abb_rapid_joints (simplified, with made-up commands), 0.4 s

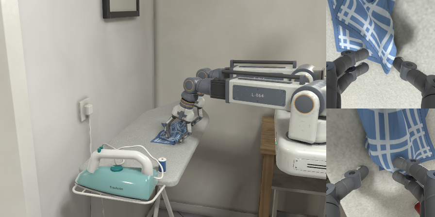R joints 11 87 12 2 -69 -7, 550 -262 914, 31 -3 -95, 95 -8 31, 34, tips 0 -26 145, 12 25 147, -12 25 147. L joints -25 87 53 -7 -70 22, 557 -34 915, 32 -2 -95, -95 7 -32, 34, tips 0 26 145, 12 -25 147, -12 -25 146. Torso joints 659. Camera 209 1355 1451, 27 -92 -28, -96 -28 0
T_ROB_R: MoveAbsJ [11.4,87.1,12.1,2.3,-69.0,-7.3], v10, fine, tool0;
T_ROB_R: g_MoveTo 34.0;
T_ROB_R: Set_thumb [0.0,-26.1,145.4];
T_ROB_R: Set_index [11.5,25.1,146.6];
T_ROB_R: Set_middle [-11.5,24.9,146.7];
T_ROB_L: MoveAbsJ [-24.9,87.3,53.2,-7.2,-70.2,22.3], v10, fine, tool0;
T_ROB_L: g_MoveTo 34.2;
T_ROB_L: Set_thumb [0.0,26.3,145.4];
T_ROB_L: Set_index [11.5,-25.0,146.6];
T_ROB_L: Set_middle [-11.5,-25.0,146.5];
Set_torso [659.4];

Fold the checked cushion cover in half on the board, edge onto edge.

T_ROB_R: MoveAbsJ [11.5,92.7,10.9,2.0,-75.8,-7.1], v150, fine, tool0;
T_ROB_R: g_MoveTo 43.0;
T_ROB_R: Set_thumb [0.0,-30.1,145.4];
T_ROB_R: Set_index [11.5,29.1,146.6];
T_ROB_R: Set_middle [-11.5,28.8,146.7];
T_ROB_L: MoveAbsJ [-25.2,92.5,53.3,-6.6,-76.5,21.8], v150, fine, tool0;
T_ROB_L: g_MoveTo 43.1;
T_ROB_L: Set_thumb [0.0,30.3,145.4];
T_ROB_L: Set_index [11.5,-29.0,146.6];
T_ROB_L: Set_middle [-11.5,-28.9,146.5];
